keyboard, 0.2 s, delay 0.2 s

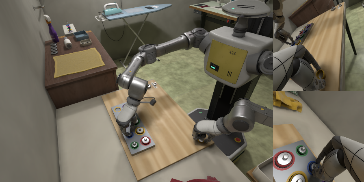R -82 658 509, 0 100 0, -68 0 -73, 8, tips 16 34 134, 17 66 136, 7 49 68, -11 46 60. L 260 684 470, -1 100 0, 88 0 -47, 14, tips 15 -29 134, 16 -72 135, 7 -47 80, -11 -44 71. Base. Camera 713, -4 62 78, 100 7 0

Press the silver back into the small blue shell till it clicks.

R> d8 r4 w11 middle 0 2 3 ring 0 -1 3 L> a1 r16 x14 thumb 0 -2 0 index 1 2 0 middle 0 0 -1 ring 0 0 -2
